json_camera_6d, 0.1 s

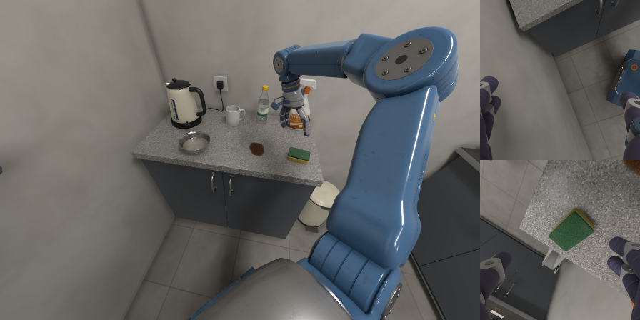R 217 -128 629, 29 77 57, -38 -45 80, 106, tips 0 -62 146, 12 61 147, -12 61 147. L -450 -29 264, 3 35 94, 79 56 -23, 126, tips 0 75 145, 12 -74 147, -12 -74 147. Camera 529, 1 -71 -71
{"right": {"position": [0.217, -0.128, 0.629], "rotation": [-0.875, 0.456, -0.162, -0.385, -0.454, 0.804], "gripper": 0.106, "thumb": [0.000, -0.062, 0.146], "index": [0.012, 0.061, 0.147], "middle": [-0.012, 0.061, 0.147]}, "left": {"position": [-0.450, -0.029, 0.264], "rotation": [0.610, -0.750, 0.258, 0.792, 0.564, -0.234], "gripper": 0.126, "thumb": [0.000, 0.075, 0.145], "index": [0.012, -0.074, 0.147], "middle": [-0.012, -0.074, 0.147]}}

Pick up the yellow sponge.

{"right": {"position": [0.223, -0.117, 0.651], "rotation": [-0.931, 0.359, 0.066, -0.150, -0.539, 0.829], "gripper": 0.106, "thumb": [0.000, -0.062, 0.146], "index": [0.012, 0.060, 0.147], "middle": [-0.012, 0.061, 0.147]}, "left": {"position": [-0.450, -0.029, 0.264], "rotation": [0.609, -0.750, 0.257, 0.792, 0.564, -0.233], "gripper": 0.126, "thumb": [0.000, 0.075, 0.145], "index": [0.012, -0.074, 0.147], "middle": [-0.012, -0.074, 0.147]}}
